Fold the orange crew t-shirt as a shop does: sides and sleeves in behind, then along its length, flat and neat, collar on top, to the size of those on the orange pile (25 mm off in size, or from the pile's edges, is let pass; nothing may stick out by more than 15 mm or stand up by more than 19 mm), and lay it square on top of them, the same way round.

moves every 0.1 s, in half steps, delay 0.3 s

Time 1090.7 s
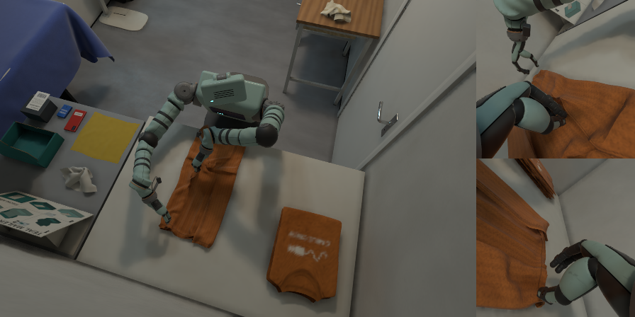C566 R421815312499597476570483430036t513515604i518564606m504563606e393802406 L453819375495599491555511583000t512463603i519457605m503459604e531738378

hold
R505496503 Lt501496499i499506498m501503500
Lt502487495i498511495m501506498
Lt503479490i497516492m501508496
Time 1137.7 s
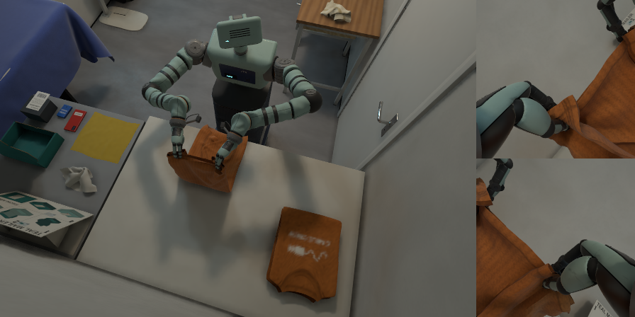C566 R442757363495583444492444417000t512530605i518541605m503542607e400769454 L483758351474583450539556573000t513472605i519459605m507460606e575729413

R491496472 L491496472 B483500500
R493496473 L493498473 B483500500
R493496473 L492498474 B484500500
R492496474 L492496474 B484500501
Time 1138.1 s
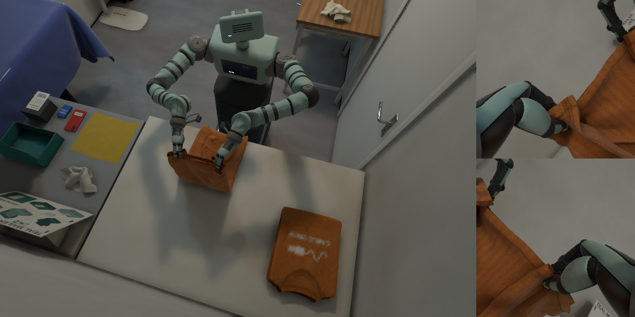C566 R442757363495583444492444417000t512530605i518541605m503542607e405768459 L483757351474583450539556573000t513472605i519459605m507460606e573730419

R492496474 L493496473 B484500501
R492496474 L494496474 B485500500
R493496475 L492496477 B485500500
R492496477 L492496477 B485500500
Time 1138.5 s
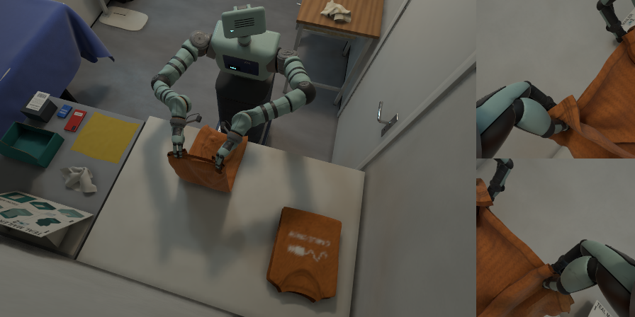C566 R443758363495583444492444417000t512530605i518541605m503542607e410767464 L483758351474583450538556573000t513472605i519459605m507460606e571732425

R493494480 L494496478 B486500500
R494496478 L494496478 B487501500
R494498478 L494498478 B487501500
R495496481 L495498481 B488500500
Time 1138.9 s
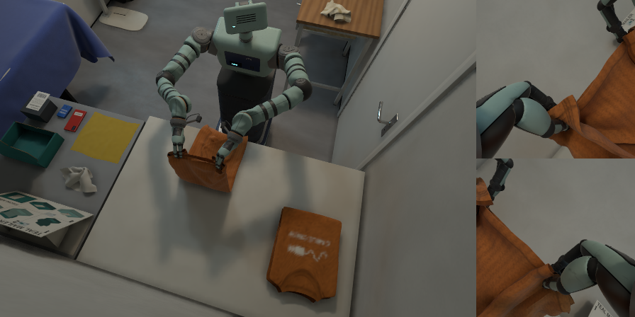C566 R443758363495583444492444417000t512530605i518541605m503542607e416765468 L484757352474583450539556573000t513472605i519459605m507460606e568733430

R496494484 L497494482 B489500500
R493496484 L493494484 B489500500
R495496485 L495496485 B489500500
R496496486 L496498486 B490500500
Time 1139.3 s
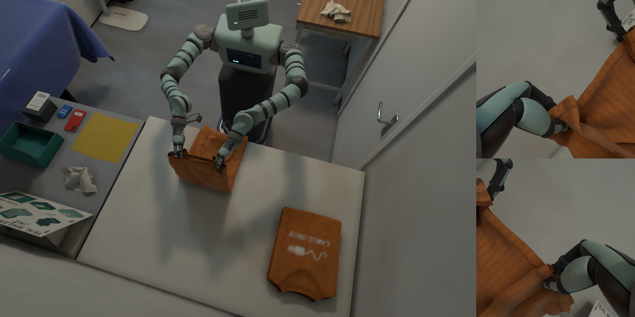C566 R443757363495583444493444417000t512530605i518541605m503542607e421763471 L484758352474583450538556573000t513472605i519459605m507460606e565735435

R496496486 L498496487 B491500500
R498496487 L495498488 B492500500
R498498492 L497498489 B493500500
R495498493 L498498492 B494500500
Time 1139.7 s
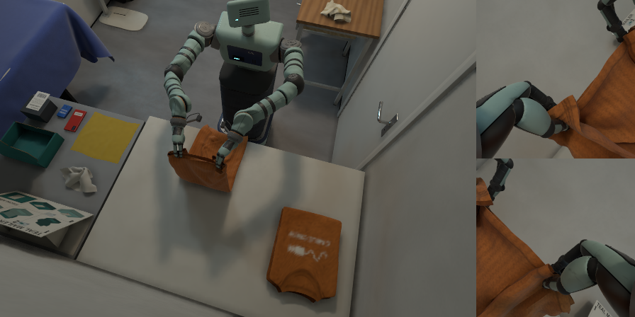C566 R443757364495583444493444418000t512530605i518541605m503542607e426761474 L484757352474583450539556573000t513472605i519459605m507460606e561737439

R497496494 L499496495 B494500500
R500496496 L499496497 B495500500
R501496498 L500496500 B496500500
R498496499 L500496500 B497500500
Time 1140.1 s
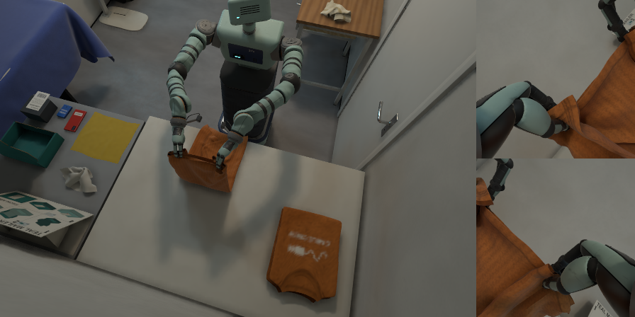C566 R443757364495583444492444418000t512530605i518541605m503542607e431759476 L484758352474583450538556573000t513472605i519459605m507460606e558739442

L500498500 B497500500
R501496503
hold
hold
